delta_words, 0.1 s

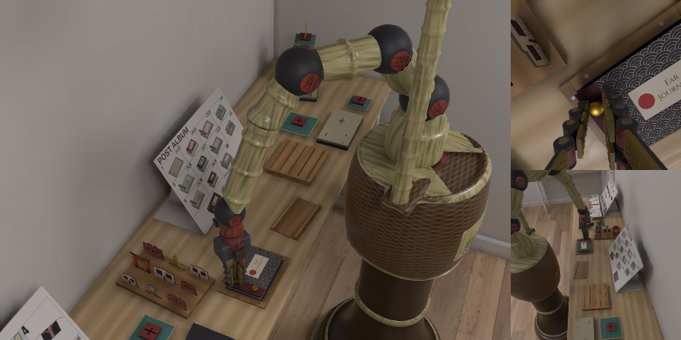R -79 1399 1075, 1 100 0, 84 -1 54, 16. Base. Camera 1447, -1 67 74, 100 1 0

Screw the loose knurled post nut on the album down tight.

R right 0 cw 29 close 16
